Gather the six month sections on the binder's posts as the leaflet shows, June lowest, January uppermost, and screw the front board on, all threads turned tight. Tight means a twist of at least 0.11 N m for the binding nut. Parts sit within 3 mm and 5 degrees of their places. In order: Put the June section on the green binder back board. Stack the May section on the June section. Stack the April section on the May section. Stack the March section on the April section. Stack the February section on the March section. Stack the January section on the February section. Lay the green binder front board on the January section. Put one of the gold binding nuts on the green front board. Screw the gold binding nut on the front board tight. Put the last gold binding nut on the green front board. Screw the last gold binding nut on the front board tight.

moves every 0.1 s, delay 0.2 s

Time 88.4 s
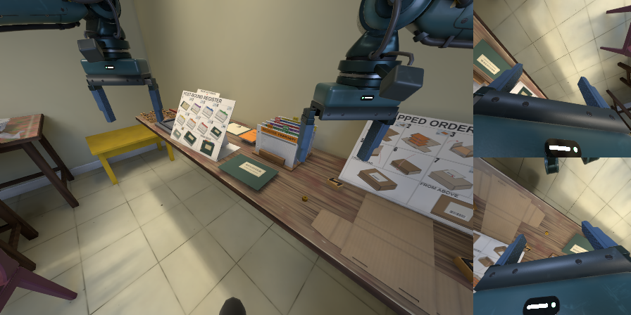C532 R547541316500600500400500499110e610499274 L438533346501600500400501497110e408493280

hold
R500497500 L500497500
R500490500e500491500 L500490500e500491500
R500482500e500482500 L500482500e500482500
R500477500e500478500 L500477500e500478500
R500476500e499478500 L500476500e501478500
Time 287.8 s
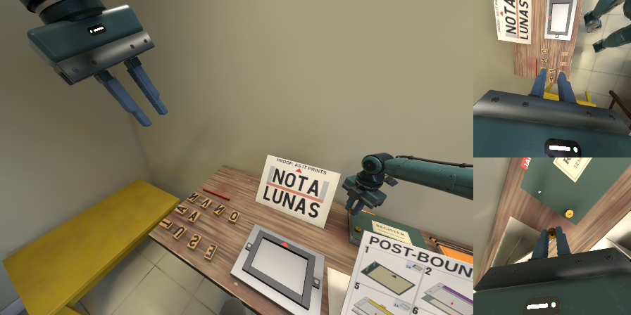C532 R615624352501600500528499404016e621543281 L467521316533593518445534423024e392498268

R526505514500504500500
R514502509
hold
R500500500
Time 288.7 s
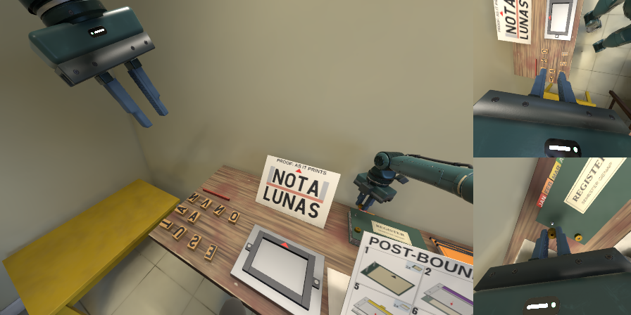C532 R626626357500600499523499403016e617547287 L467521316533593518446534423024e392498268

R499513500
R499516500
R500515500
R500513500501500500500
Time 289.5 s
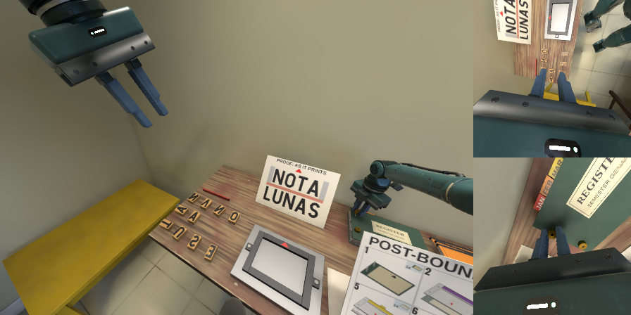C532 R626636357500600500523500403016e615552288 L467521316533593518446534423024e392498268

R500504500
hold
hold
R500500500
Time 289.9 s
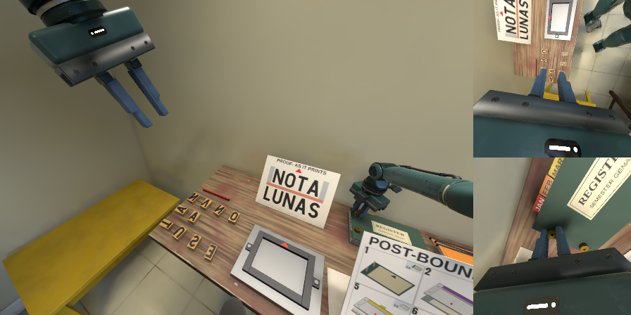C532 R626637357500600500523500403016e614553288 L467521316533593518446534423024e392498268

hold
R500500500500501500500
R500502500500508500500
R500504500500518500500
R500503500499532500500e496498503
R500502500500544501500
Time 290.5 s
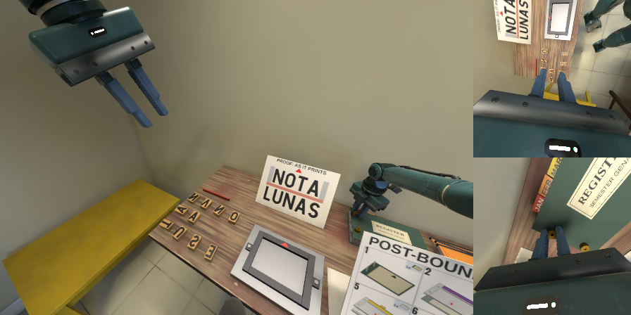C532 R626638357500600500518500402016e614553288 L467521316533593518446534423024e392498268

R500502500500549501500
R500503500499551500500
R500503500499551500500e497498502
R500502500500551500500
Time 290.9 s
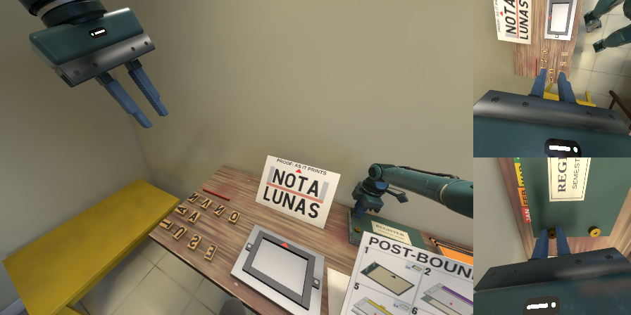C532 R626638357500600500461500408016e614553289 L467521316533593518446534423024e392498268

R500503500500551500500
R500503500500552501500
R500503500500552501500e499499502
R500503500499551500500
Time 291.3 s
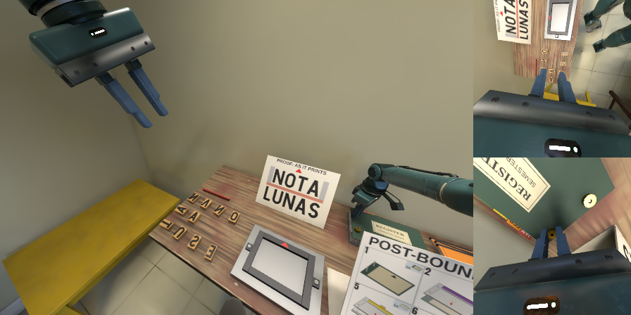C532 R626638357500600500405500470016e614552290 L467521316533593518446534423024e392498268

R500503500499551500500
R500503500500551500500
R501503500500551500500e499499501
R501503500500551501500
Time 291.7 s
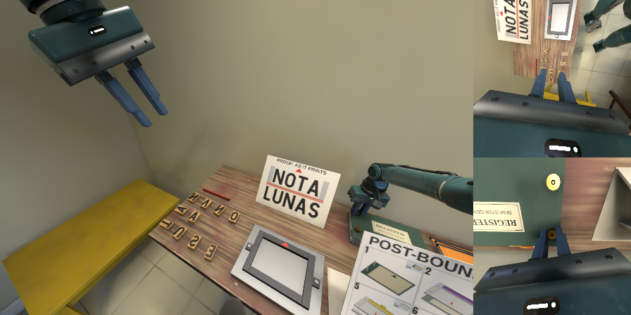C532 R626638358500600500410500544016e613551290 L467521316533593518446534423024e392498268

R501503500500551500500
R501503500500548500500
R501503500500530500500
R501503499500511500500
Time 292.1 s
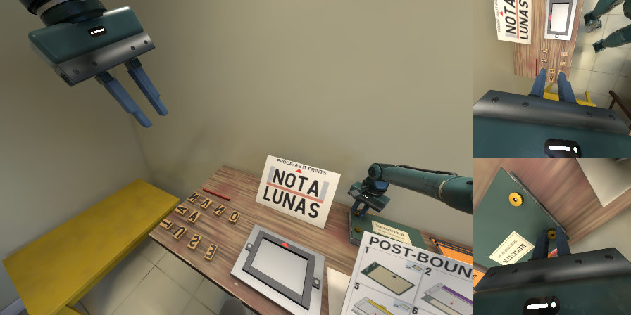C532 R626638358500600500465500594016e613551290 L467521316533593518446534423024e392498268

hold
hold
R501503499500500500510
R501503499500500500509
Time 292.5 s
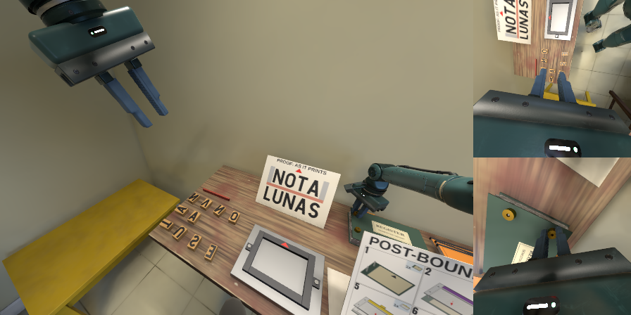C532 R626638358500600500482500598016e613551290 L467521316533593518446534423024e392498268

R500501500
hold
R500499501500499500500
R500499501500492500500
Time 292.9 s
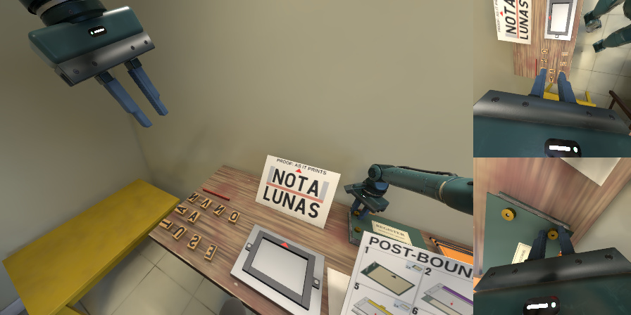C532 R626638357500600500482500598025e613551290 L467521316533593517446534423024e392498268

R499498500500483500500
R499498500500469500500e500498501
R500499500500456500500
R500500500500451500500
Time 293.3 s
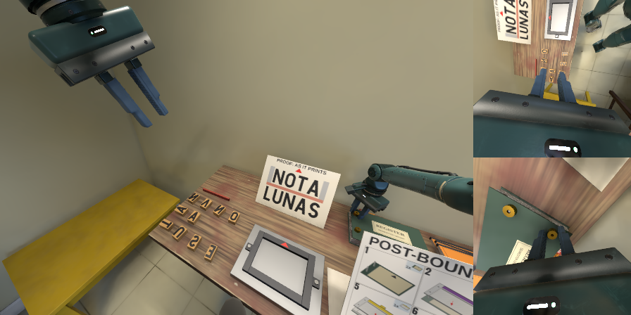C532 R626638357500600500464500593025e613551290 L467521316533593518446534423024e392498268

R500501499500450500500
R500500500500450500500e500501499
R500500500500450500500
R500500501500450500500
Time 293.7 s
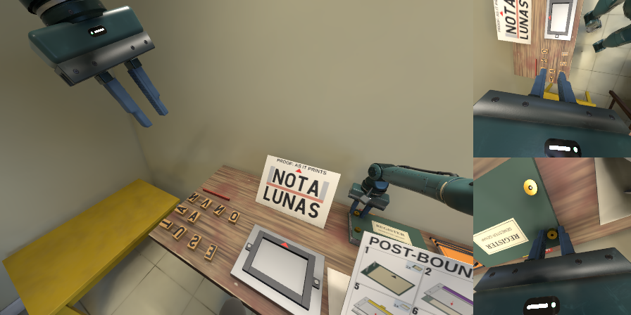C532 R626638357500600500411500546025e614552289 L467521316533593518446534423024e392498268

R501500500500450500500e499499500
R500500500501450500500
R500499501501450500500
R500500500500450500500
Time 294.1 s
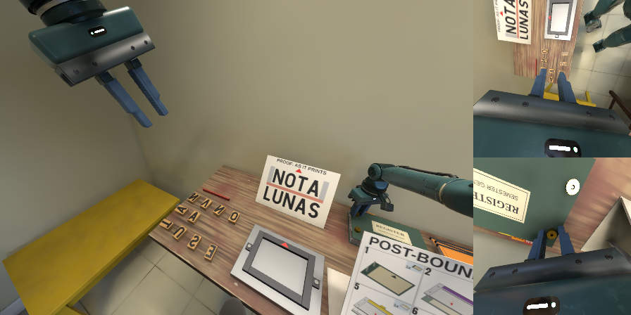C532 R626638357500600500404500473025e614552289 L467521316533593517446534423024e392498268

R500500500500451500500
R500500500500451500500e500500499
R501500500501450499500
R500500501501450500500
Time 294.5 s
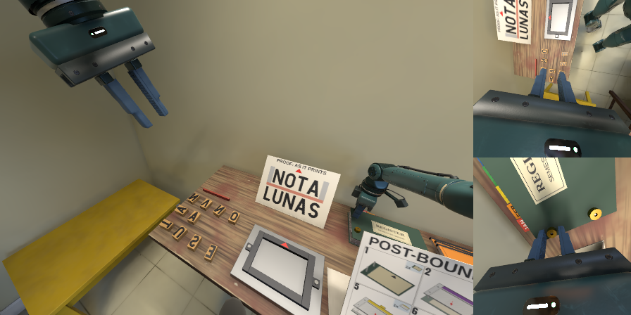C532 R626638357500600500440500420025e614553289 L467521316533593517446534423024e392498268

R500500500500453500500
R500500500500471500500
R500500500500490500500
hold
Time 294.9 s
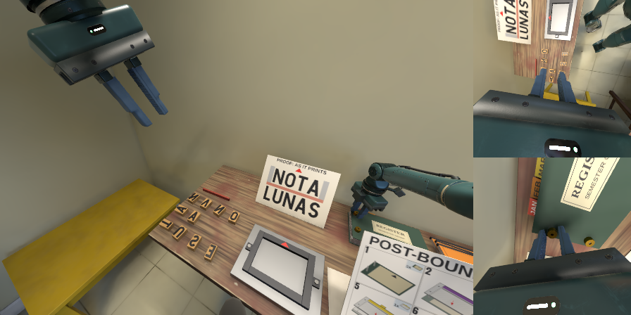C532 R626637357500600500514500401025e614554288 L467521316533593518446534423024e392498268

R500500500500500500475
R500500500
hold
hold
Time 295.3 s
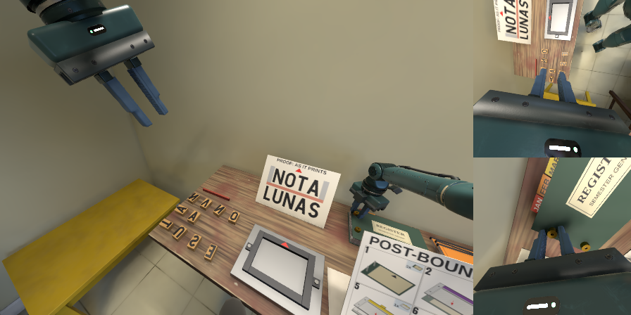C532 R626637357500600500518500402020e614554288 L467521316533593518446534423024e392498268

R500500500500501500500
R500500500500508500500e499496501
R500501500500518500500
R500501500500532500500
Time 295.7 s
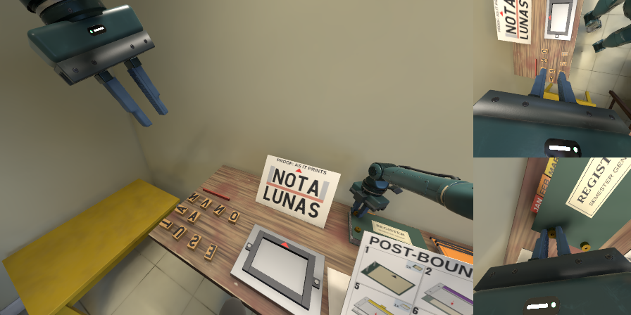C532 R626638357500600500513500401016e614553289 L467521316533593518446534423024e392498268

R500501500500544500500
R500501500500549500500
R500501500500551500500e499496502
R500501500499551500500
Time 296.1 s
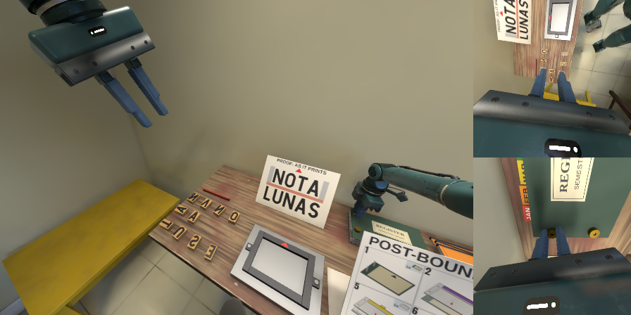C532 R626638357500600500455500410016e614553289 L467521316533593518446534423024e392498268

R500501500499551500500
R500501500500550500500
R500501500500550500500
R500501500500551501500e499497502
